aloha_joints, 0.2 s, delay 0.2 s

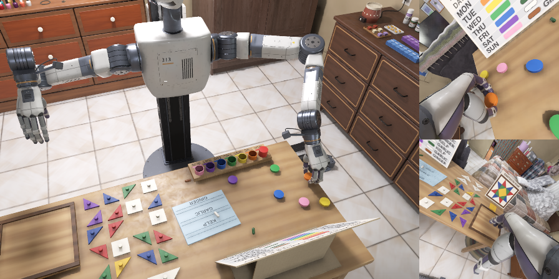R joints -40 73 83 119 89 -96 12, 355 -493 278, 0 0 -100, 100 0 0, 96, tips 15 -12 123, 21 106 124, 4 106 125, -13 107 122, -28 104 102. L joints 103 65 -122 95 -116 40 -129, 605 397 34, 0 0 -100, -100 -8 0, 29, tips 15 -25 124, 24 -70 125, 6 -70 125, -10 -41 61, -21 -39 55. Torso joints 580. Base. Camera 1266 -197 1025, -68 20 -71, 27 96 1
[1.791, 1.138, -2.135, 1.664, -2.030, 0.702, -2.259, 0.31, 0.015, -0.025, 0.124, 0.024, -0.070, 0.125, 0.006, -0.070, 0.125, -0.010, -0.041, 0.061, -0.021, -0.039, 0.055, -0.697, 1.268, 1.441, 2.081, 1.555, -1.681, 0.211, 1.00, 0.015, -0.012, 0.123, 0.021, 0.106, 0.124, 0.004, 0.106, 0.125, -0.013, 0.107, 0.122, -0.028, 0.104, 0.102, 0.580, 0.000, 0.000, 0.000]

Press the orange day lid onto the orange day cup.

[1.882, 1.214, -2.091, 1.931, -2.105, 0.903, -2.122, 0.16, 0.016, -0.048, 0.118, 0.022, -0.058, 0.122, 0.006, -0.059, 0.122, -0.010, -0.041, 0.057, -0.021, -0.040, 0.052, -0.697, 1.269, 1.440, 2.080, 1.555, -1.680, 0.211, 1.00, 0.015, -0.012, 0.123, 0.021, 0.106, 0.124, 0.004, 0.106, 0.125, -0.013, 0.107, 0.122, -0.028, 0.104, 0.102, 0.580, 0.000, 0.000, 0.000]
